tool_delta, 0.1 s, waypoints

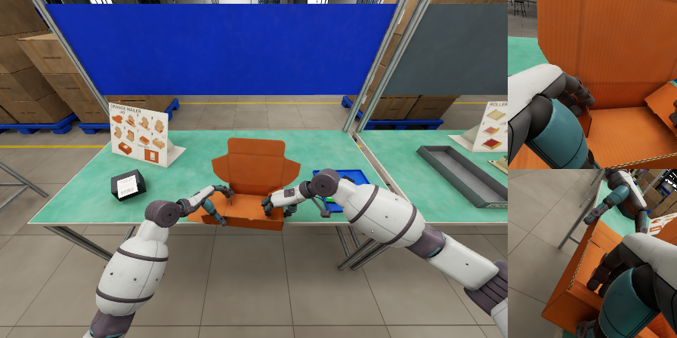R 98 635 374, -11 99 7, -99 -12 10, 48, tips 22 23 153, 30 92 155, 6 92 155. L -119 625 402, 67 74 2, -9 10 -99, 115, tips 22 15 151, 34 -122 153, 4 -117 154. Base. Head 0 45. Camera 691, 0 71 71, 100 0 0

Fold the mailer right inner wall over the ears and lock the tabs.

R499498504502501500484t500505500i501499500m500499500 L497500505499501499485t500496502i497505501m502499500 B501500500 E499500
